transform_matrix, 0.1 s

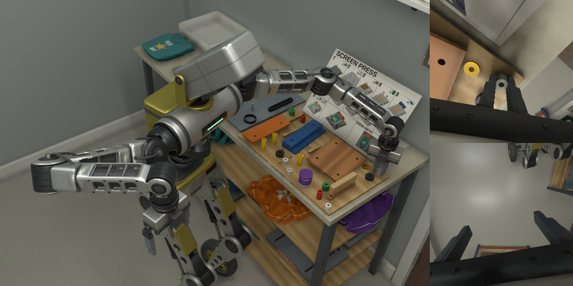R 264 -365 1090, 0 0 -100, 0 100 0, 110. L 506 481 828, 1 0 -100, 99 16 1, 18. Base. Camera 828 -842 2051, -48 57 -66, 77 64 -1
right matrix: -1.000 0.000 0.000 0.264 0.000 1.000 0.001 -0.365 0.000 0.001 -1.000 1.090; gripper: 0.110
left matrix: -0.159 0.987 0.006 0.506 0.987 0.159 0.001 0.481 0.000 0.006 -1.000 0.828; gripper: 0.018
base: 0.000 0.000 0.000

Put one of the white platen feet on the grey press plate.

left matrix: -0.159 0.987 0.006 0.506 0.987 0.159 0.001 0.481 0.000 0.006 -1.000 0.831; gripper: 0.012
